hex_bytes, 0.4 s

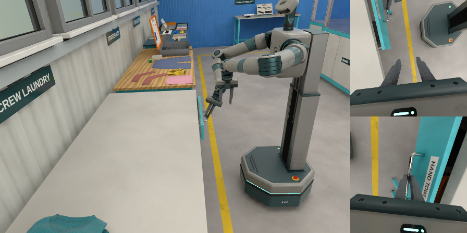R 199 929 1795, -41 91 1, -91 -41 4, 12. L 286 670 1474, 1 99 14, 100 0 -5, 50. Base. Camera 1632, -3 46 89, 100 6 0

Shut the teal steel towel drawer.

80085A82A7F37F481BFF38008008008008008009BD800800800
